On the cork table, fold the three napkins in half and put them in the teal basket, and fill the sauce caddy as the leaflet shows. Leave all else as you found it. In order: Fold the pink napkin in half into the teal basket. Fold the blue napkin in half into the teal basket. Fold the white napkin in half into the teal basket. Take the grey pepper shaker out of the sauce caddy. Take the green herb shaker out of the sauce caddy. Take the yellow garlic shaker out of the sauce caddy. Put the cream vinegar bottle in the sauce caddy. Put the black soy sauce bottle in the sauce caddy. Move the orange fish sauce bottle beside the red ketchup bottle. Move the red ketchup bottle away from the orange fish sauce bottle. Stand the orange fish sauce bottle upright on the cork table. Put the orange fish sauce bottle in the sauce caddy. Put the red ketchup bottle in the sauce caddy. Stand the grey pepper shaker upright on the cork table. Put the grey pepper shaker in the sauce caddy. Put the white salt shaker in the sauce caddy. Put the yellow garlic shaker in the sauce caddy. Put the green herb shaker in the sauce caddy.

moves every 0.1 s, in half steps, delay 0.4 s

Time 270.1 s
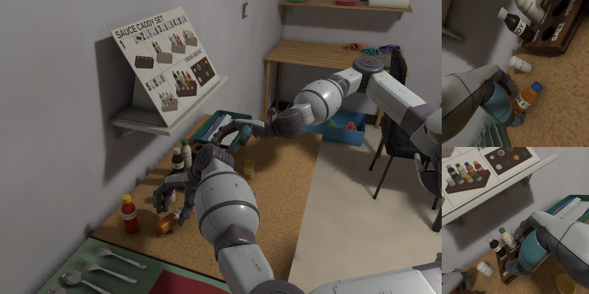C532 R504657497424553462455500589063t522516653i530599655m506600655e646614561 L463683439471591469574500432061t521483653i530401655m505401654e524641326

L500502500
L500504500
L500506500
L500508500
L500508500
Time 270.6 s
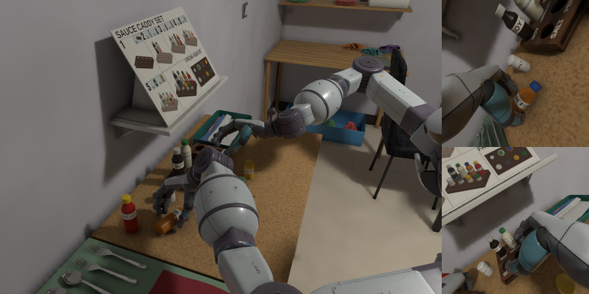C532 R504657497424553462455500589063t522516653i530599655m506600655e646614561 L463683439471591469574500432061t521483653i530401655m505401654e524641326

L500508500
L500506500
L500508500
L500508500
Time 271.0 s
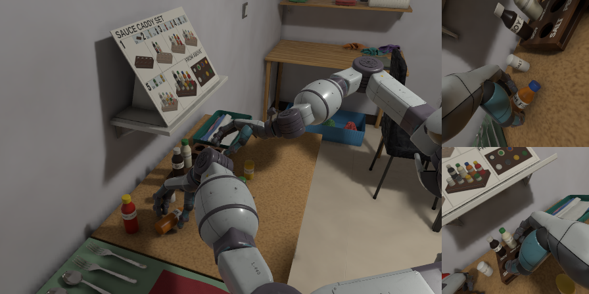C532 R504657497424553462455500589063t522516653i530599655m506600655e646614561 L463685439471591469574500432061t521483653i530401655m505401654e524642326

L500508500
L500506500
L500508500
L500500500
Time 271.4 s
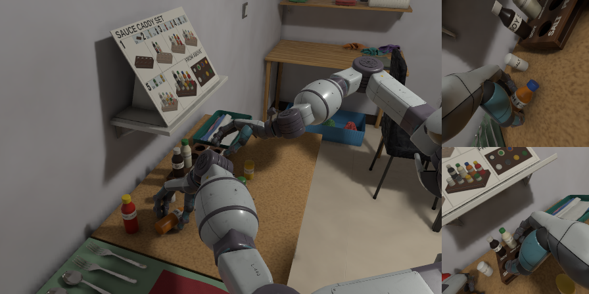C532 R504657497424553462455500589063t522516653i530599655m506600655e646614561 L463686439471591469574500432061t521483653i530401655m505401654e524643326

hold
hold
hold
hold
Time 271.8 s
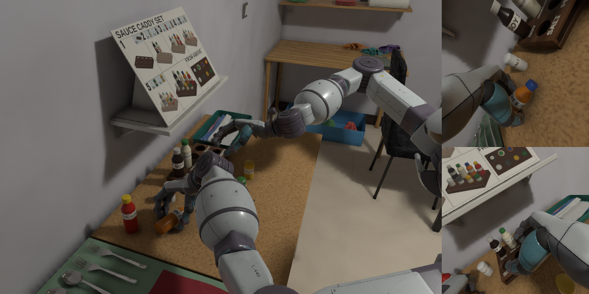C532 R504657497424553462455500589063t522516653i530599655m506600655e646614561 L463687439471591469574501432061t521483653i530401655m505401654e524643326

hold
Lt500496500i500504500m500504500
Lt500495500i500505500m500505500
Lt500495500m500505500
Lt500496500i500505500m500505500
Lt500496500i500506500m500505500
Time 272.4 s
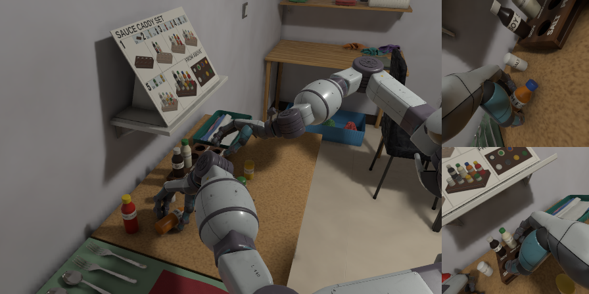C532 R504657497424553462455500589063t522516653i530599655m506600655e646614561 L463687439471591469574500432058t521481654i530402655m506403654e524643326

Lt500496500m500505500
Lt500496500i500506500m500505500
Lt500495500i500506500m500505500
Lt500495500i500506500m500505500
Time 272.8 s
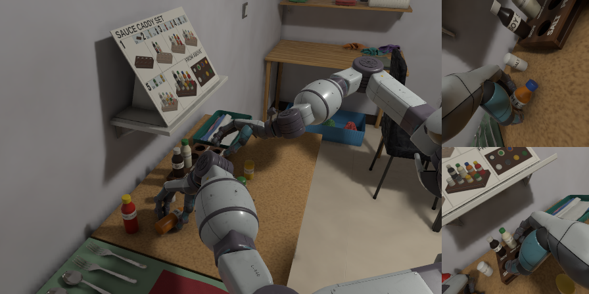C532 R504657497424553462455500589063t522516653i530599655m506600655e646614561 L463687439471591469574500432047t521476654i530407655m506409654e524643326

Lt500500499i500507500m500505500
Li500507500m500500499
Li500507499m500499499
Lt500499500i500508499
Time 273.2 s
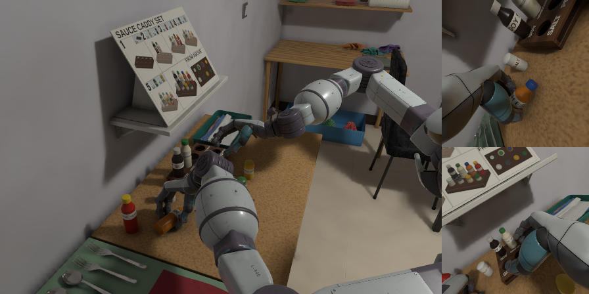C532 R504657497424553462455500589063t522516653i530599655m506600655e646614561 L463687439471591469574500432039t521473654i530412655m506414655e524643326

Lt500497500i500505499m500502500
Lt501491499i500507498m500504500
Lt501485497i500509497m500505499
Lt501484497i500510497m500504499
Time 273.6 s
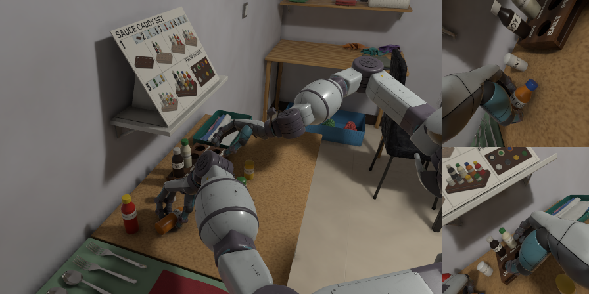C532 R504657497424553462455500589063t522516653i530599655m506600655e646614561 L463686439471591469574500432039t521475653i530417655m505413654e524643326

Lt501489498i500507498m500502499
hold
Lt500489498i500508498m501503499
Lt500490499m501502500
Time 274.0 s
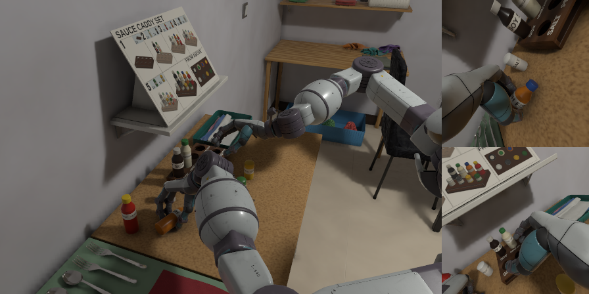C532 R504657497424553462455500589063t522516653i530599655m506600655e646614561 L463687439471591469574500432036t522473653i530418655m505416654e524643326

Li500507499
Lt501489498i500508498m500503499
Lt501487498i500509498m500504499
Lt501489498i500508498m500503499
Lt501490498i500507498
Lt501489498i500508498
L500500500t501486498i500510498m500504499
